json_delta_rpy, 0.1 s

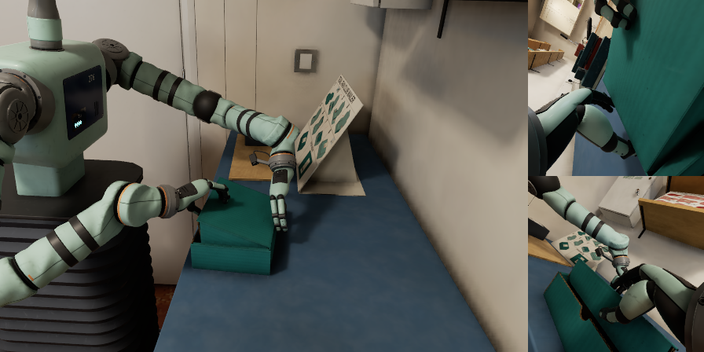R 403 -127 955, 40 51 -77, 71 36 61, 36, tips 13 15 105, 18 64 105, 3 64 105. L 557 -96 907, 20 -11 -97, 11 99 -9, 70, tips 13 2 104, 17 -82 105, 3 -81 105. Base. Camera 533 -883 1382, -2 91 -42, 100 4 2

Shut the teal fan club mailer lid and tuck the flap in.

{"right": {"position": {"x": -1.4, "y": 0.7, "z": -1.8}, "rotation": {"roll": -2.5, "pitch": 1.4, "yaw": -2.0}, "grip": 0.29}, "left": {"position": {"x": 0.9, "y": -0.1, "z": 5.4}}}
